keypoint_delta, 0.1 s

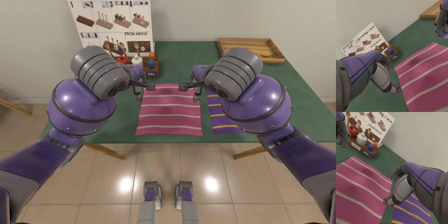R 98 325 282, 0 99 10, 1 -10 99, 63, tips 15 8 124, 21 86 125, 4 86 125, -12 86 122. L -101 324 284, 1 99 11, 0 11 -99, 63, tips 15 -8 124, 21 -86 126, 4 -86 125, -12 -86 121. Base. Head 0 60. Camera 453, 0 87 50, 100 0 0

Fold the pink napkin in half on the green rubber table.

R501505501500500504500500496t500501500i500500500m500499500r500500500 L501505501500500504500500496t500499500i500499500m500501500r500501500 B500500500
